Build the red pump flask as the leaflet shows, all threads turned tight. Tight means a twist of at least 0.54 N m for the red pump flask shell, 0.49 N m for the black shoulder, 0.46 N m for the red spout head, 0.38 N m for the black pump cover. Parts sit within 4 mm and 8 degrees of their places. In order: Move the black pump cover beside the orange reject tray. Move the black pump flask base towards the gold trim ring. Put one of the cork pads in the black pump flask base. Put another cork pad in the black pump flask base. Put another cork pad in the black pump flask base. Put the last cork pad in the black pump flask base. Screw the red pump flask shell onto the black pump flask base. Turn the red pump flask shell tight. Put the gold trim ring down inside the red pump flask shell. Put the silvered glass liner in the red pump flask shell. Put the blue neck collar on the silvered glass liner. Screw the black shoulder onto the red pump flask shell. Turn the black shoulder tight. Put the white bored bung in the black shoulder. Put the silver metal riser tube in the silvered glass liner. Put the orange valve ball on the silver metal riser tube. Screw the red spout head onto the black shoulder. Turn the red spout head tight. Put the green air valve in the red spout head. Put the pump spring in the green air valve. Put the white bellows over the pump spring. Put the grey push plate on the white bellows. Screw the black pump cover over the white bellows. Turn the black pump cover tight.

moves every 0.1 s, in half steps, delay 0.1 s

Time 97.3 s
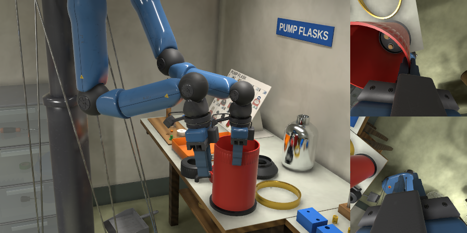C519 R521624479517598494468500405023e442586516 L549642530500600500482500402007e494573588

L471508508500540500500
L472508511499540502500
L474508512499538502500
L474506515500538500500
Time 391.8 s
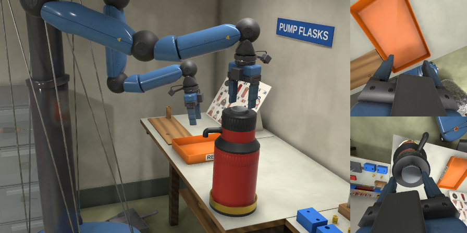C519 R554594543502600501434500575070e475552552 L522649647516599495472500404088e435610663

R489466415511518486503
R474482435505514480500
R462492462499508476500
R456496480495506474500
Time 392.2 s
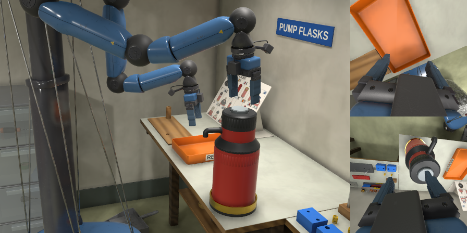C519 R549588527518598505443506582080e468563544 L522649647516599495472500404093e435610662

R454496483495506471500
R442502483494506468500
R430504485493506465504
R419514487493506470500
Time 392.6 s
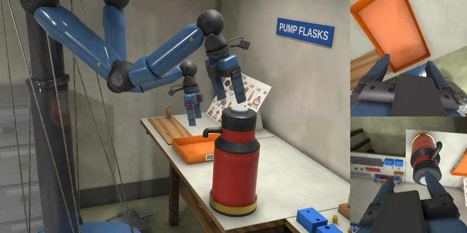C519 R536588523541591499451523584080e452583544 L522649647516599495472500404093e435610663

R409528491494508480506
R408544497495508492500
R410556505497506501500
R415564508497506505500 L502500501
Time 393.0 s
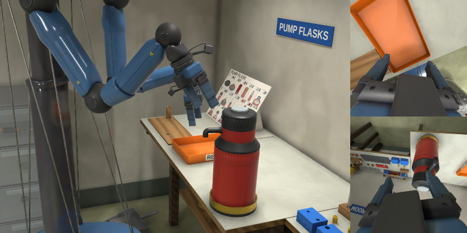C519 R519595522549587494458530585086e432599548 L522649647516599495472500404093e435610662

R417568510497506508503
R415568508496506510500
R415566508496506507500
R414566510496508507500
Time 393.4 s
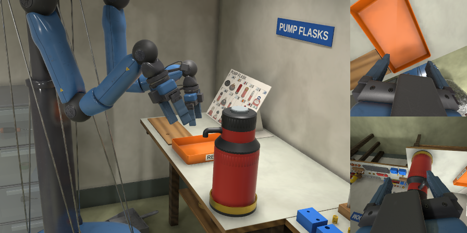C519 R500609524545589489460530586089e413607556 L522649647516599495472500404093e436610662

R414568510497508508503
R415566508497506508500
R417566510496506507500
R428558510497506505500
